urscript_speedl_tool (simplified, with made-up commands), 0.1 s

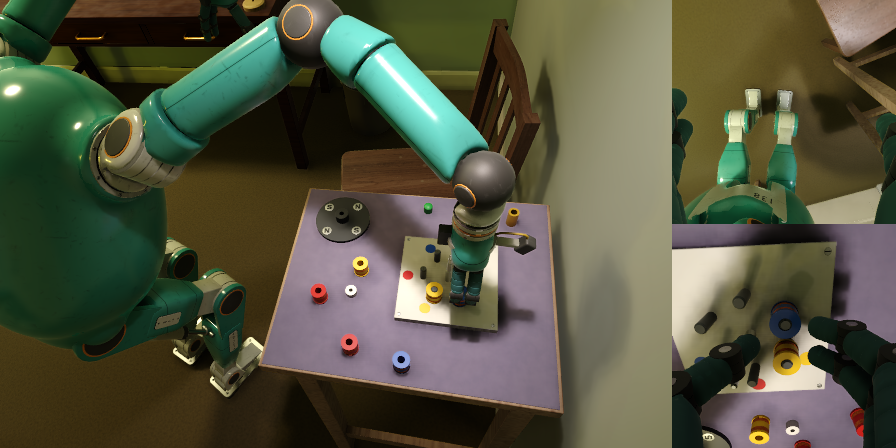R 114 687 372, -2 100 -1, -19 -2 -98, 33, tips 0 -26 146, 12 25 147, -12 25 147. L -289 561 902, 0 100 0, 80 0 -60, 126, tips 0 75 145, 12 -74 147, -12 -74 147. Base. Camera 768, -10 80 58, 99 13 0

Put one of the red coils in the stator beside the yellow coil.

right: speedl(in_tool([-0.083, 0.011, -0.118, 0.02, 0.01, 0.20]), a=5)
right: rq_move(188)
right: set_thumb([0.000, 0.000, 0.000])
right: set_index([0.000, 0.000, 0.000])
right: set_middle([0.000, 0.000, 0.000])
left: speedl(in_tool([0.000, 0.000, 0.000, 0.00, 0.00, 0.00]), a=5)
left: rq_move(0)
left: set_thumb([0.000, 0.000, 0.000])
left: set_index([0.000, 0.000, 0.000])
left: set_middle([0.000, 0.000, 0.000])
set_base([0.000, 0.000, 0.00])
